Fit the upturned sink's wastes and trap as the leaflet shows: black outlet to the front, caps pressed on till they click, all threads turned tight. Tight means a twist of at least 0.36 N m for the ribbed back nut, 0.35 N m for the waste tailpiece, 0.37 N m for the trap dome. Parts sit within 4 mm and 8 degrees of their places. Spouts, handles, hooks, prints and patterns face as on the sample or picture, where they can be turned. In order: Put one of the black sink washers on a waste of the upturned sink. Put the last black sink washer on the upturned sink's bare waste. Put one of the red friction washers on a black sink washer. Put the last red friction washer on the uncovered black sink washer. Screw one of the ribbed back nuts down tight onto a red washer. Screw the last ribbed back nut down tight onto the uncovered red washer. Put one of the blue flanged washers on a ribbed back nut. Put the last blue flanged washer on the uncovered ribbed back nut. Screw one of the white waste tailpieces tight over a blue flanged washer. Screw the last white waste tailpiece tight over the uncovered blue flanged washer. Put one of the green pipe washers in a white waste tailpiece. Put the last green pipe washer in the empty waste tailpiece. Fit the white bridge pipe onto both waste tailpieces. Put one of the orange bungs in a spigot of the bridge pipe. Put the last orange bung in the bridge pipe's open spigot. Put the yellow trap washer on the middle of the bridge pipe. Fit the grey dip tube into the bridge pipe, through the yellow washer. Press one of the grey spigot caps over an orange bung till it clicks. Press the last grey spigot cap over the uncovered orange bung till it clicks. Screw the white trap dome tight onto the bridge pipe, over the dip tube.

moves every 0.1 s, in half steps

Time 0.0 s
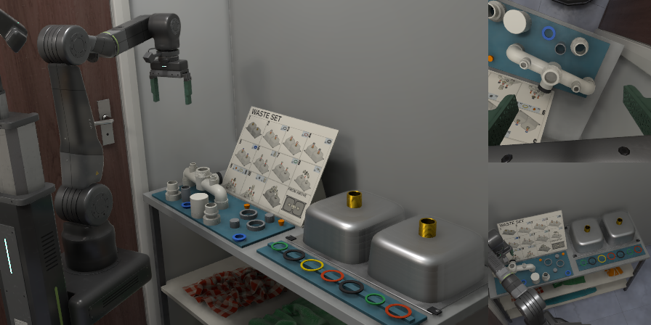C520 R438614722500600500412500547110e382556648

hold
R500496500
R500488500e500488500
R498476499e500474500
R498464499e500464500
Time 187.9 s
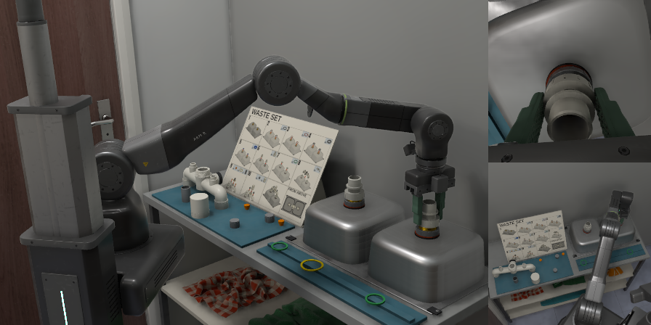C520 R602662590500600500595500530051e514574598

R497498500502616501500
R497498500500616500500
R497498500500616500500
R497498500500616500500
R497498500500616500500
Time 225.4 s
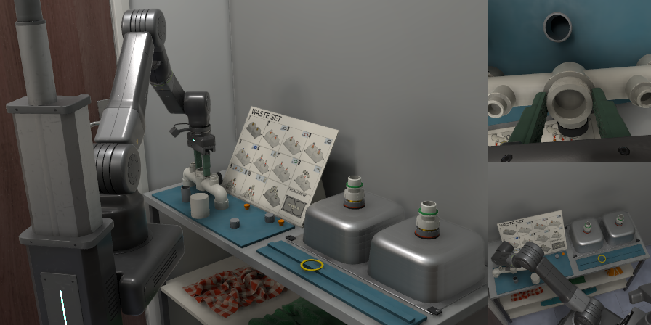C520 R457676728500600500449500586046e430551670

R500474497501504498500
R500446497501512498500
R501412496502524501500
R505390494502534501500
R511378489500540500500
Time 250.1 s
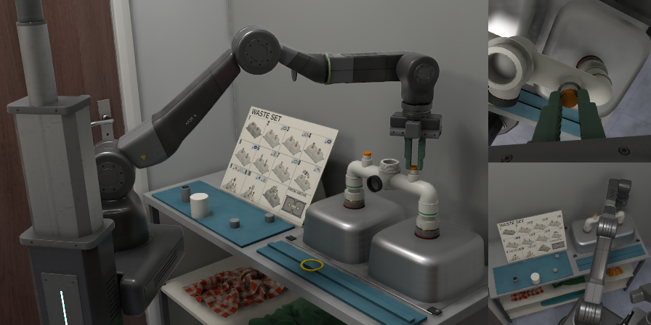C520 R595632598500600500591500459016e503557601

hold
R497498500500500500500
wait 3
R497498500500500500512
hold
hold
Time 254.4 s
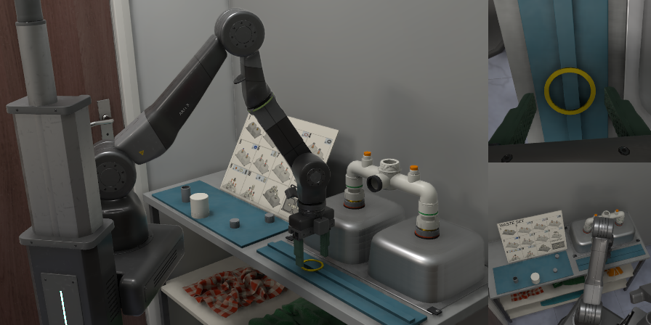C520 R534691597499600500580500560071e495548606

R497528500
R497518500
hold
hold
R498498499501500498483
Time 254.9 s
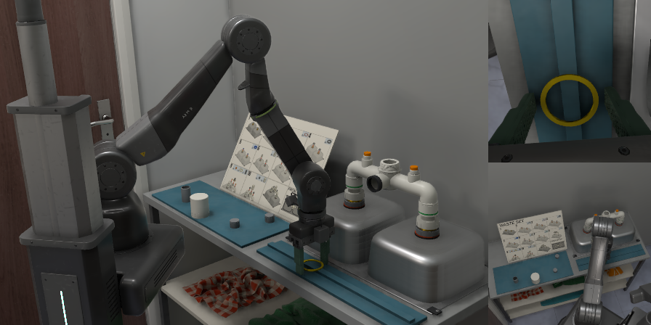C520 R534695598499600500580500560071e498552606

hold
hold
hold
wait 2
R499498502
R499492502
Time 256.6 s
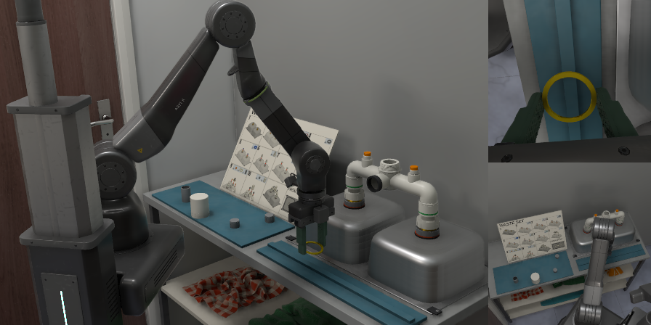C520 R534679598500600501580500560054e488540604

R513382503
R518380506
R527380511
R537384514
R552390518
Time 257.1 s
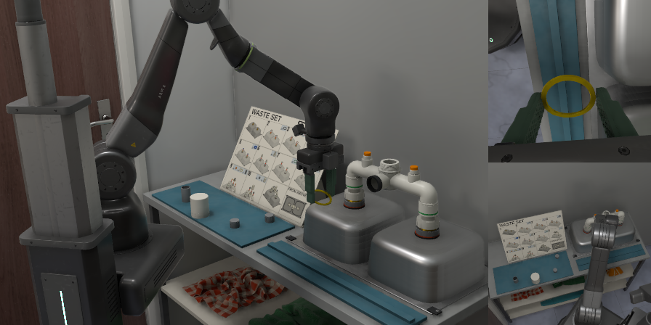C520 R541646600500600501580499560054e470527601

R565400520
R582416526
R595430531
R603444534
R606458537
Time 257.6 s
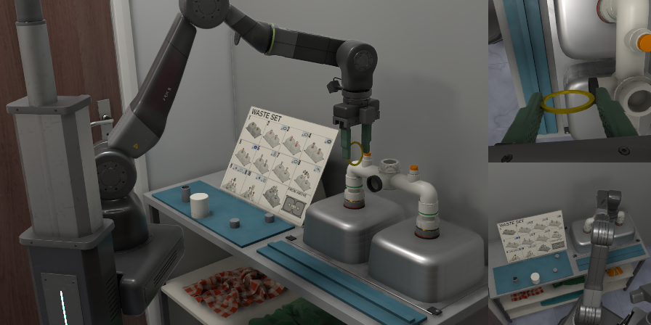C520 R565623607500600500580500559054e478532603

R600476535
R586494529
R555514517
R522528507
R504518501
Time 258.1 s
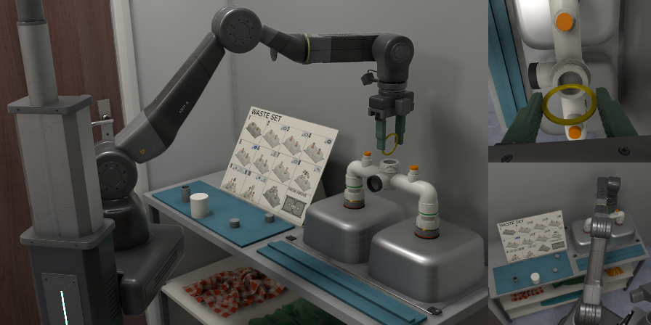C520 R584623614500600500580500560054e493546608

R500506500
hold
hold
hold
hold
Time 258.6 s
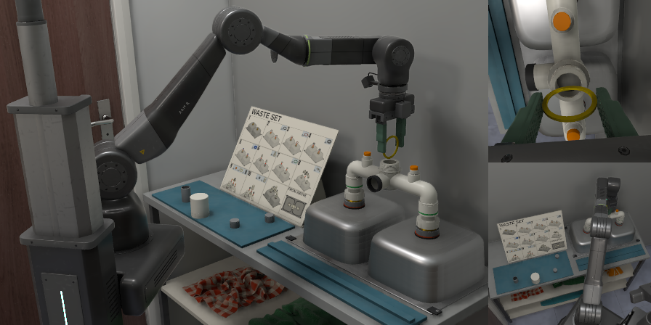C520 R584624614500600500580500560054e493547608

hold
R486498515
R475498529
R470500535
R473506532
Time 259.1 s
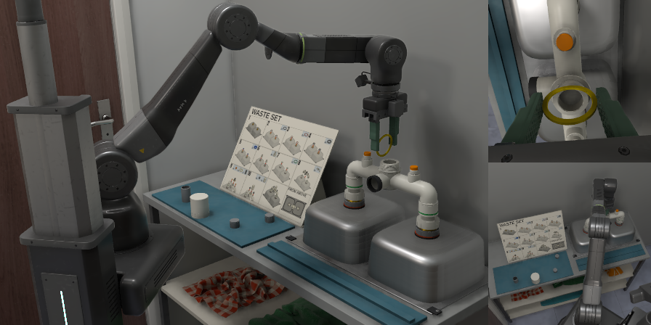C520 R580624619500600500580500560054e490544610

R486516515
R503522492
R514518478
R517508472
R515506474
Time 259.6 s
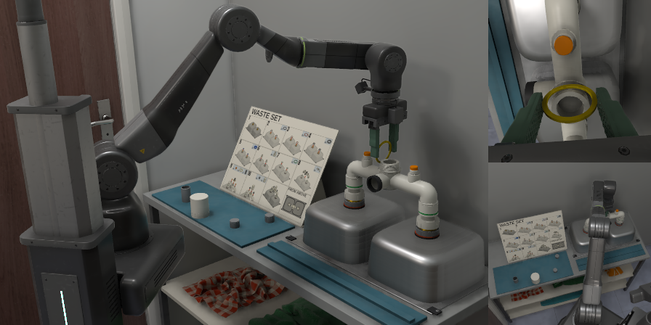C520 R581629617500600500580500560054e492546609

R510510480
R508514486
R506516489
R503516492
R500514497
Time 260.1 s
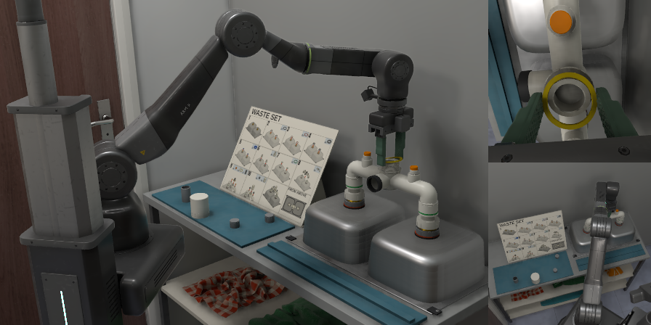C520 R584633614500600501580500560054e495549608

R498508499
hold
hold
R497498500
R496498502
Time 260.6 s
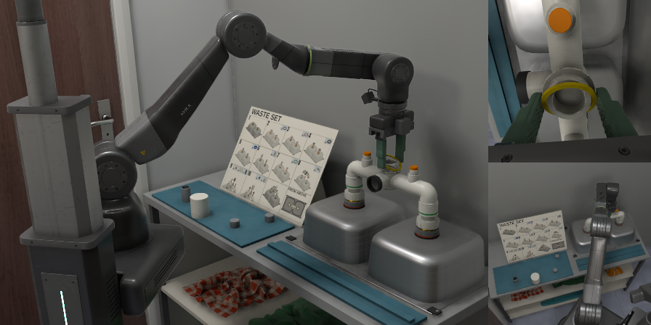C520 R584634613500600500580500560054e495549608

R493498502
hold
R497498500
hold
R497498500
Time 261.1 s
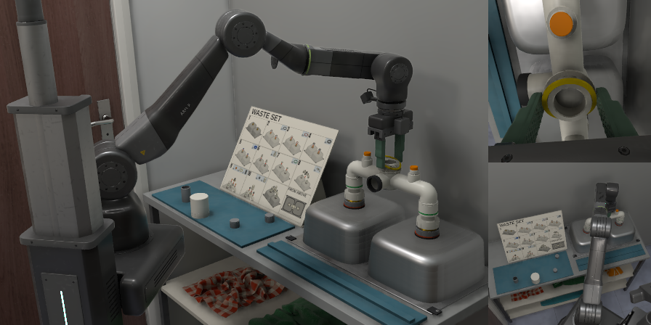C520 R584634614500600500580500560054e495549608

hold
hold
hold
R498498499500500500505
hold
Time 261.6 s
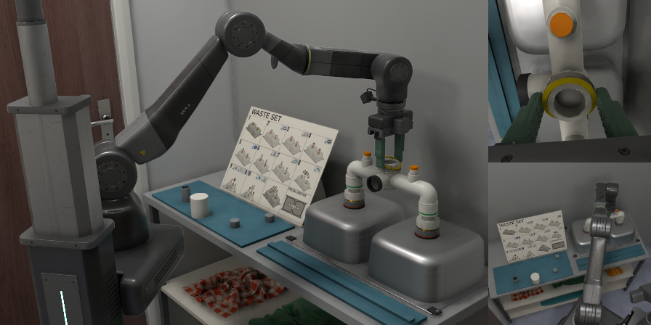C520 R584634614500600500580500560054e495549608

hold
hold
hold
hold
R497500500500500500508
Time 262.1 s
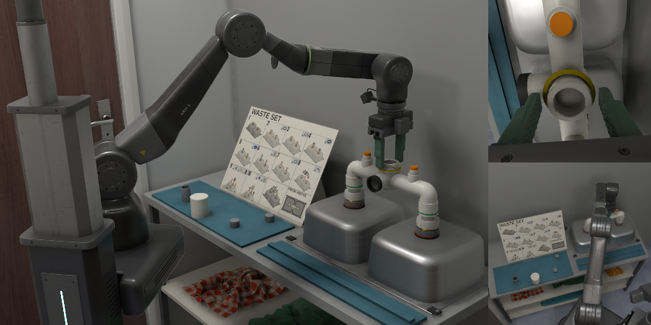C520 R584634614500600500580500560059e495549608

R497504500
R498506499
R498502499
hold
hold
hold
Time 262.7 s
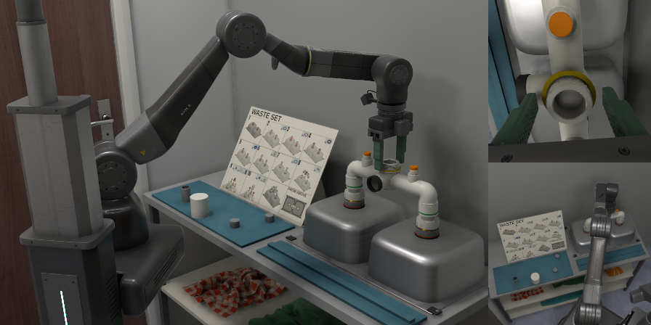C520 R584635614500600500580500560067e495549608

R494474501498498499500
R491452505
R470444519500496500500
R447452535500492500477
R421472555500490500500
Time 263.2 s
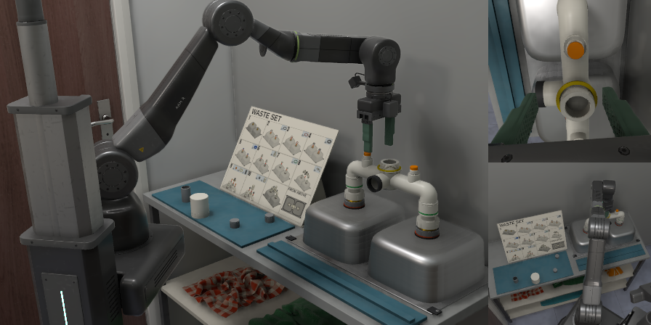C520 R575624620500600500577500563067e488542609

R405496570500490500500
R398512575500488500500
R397522574502488501500
R398530572502488501500
R399534571500488500500
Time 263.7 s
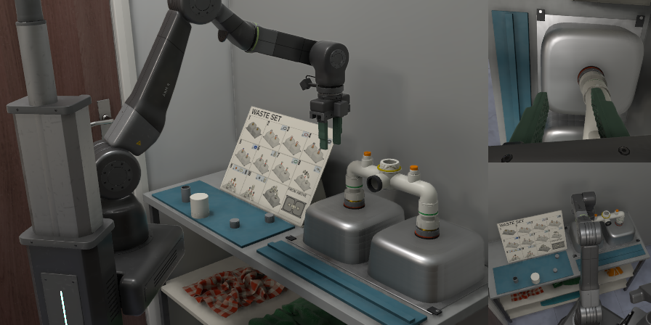C520 R548630641500600500570500572044e469530616

R399536571500486500500
R401538572502486501500
R402540571502488501500
R402542571500488500500
R402542571500486500500
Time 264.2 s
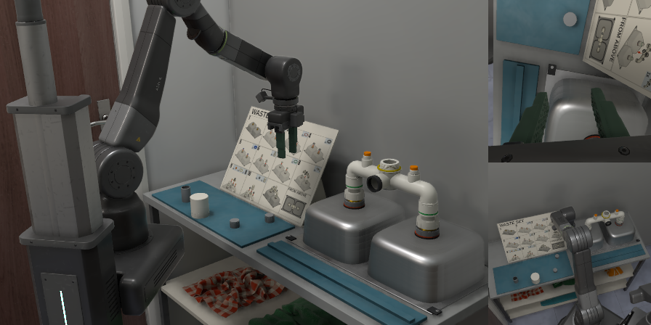C520 R520642661501600500560500580044e457526624

R402544571502486501500
R402544568502486501500
R402544568500486500500
R403546569500488500500
R403546569502488501500
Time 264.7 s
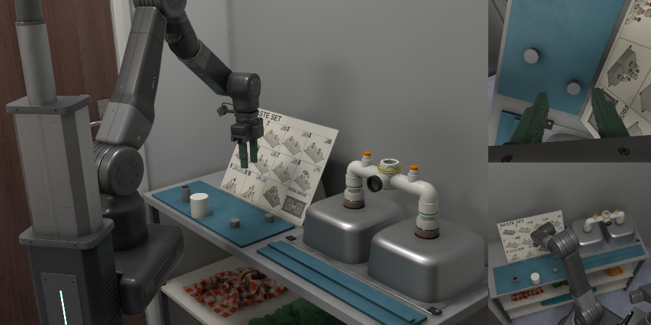C520 R493655681501600499549500587044e448528636

R403544569502486501500
R402544571502486501500
R402546571502488501500
R405546570500488500500
R405544570500488500500
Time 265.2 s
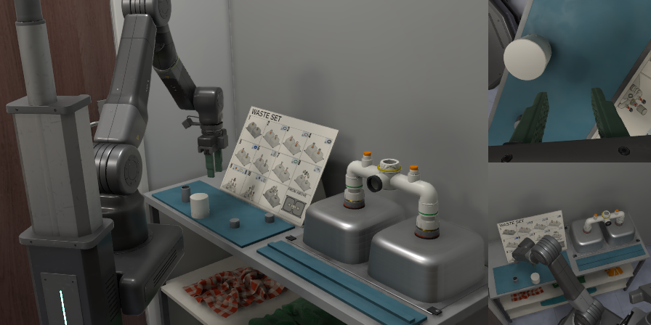C520 R466668701501600499538501593044e436535652

R403544569502488501500
R407544564502488501500
R415540563502490501500
R433530550502492501500
R455520531
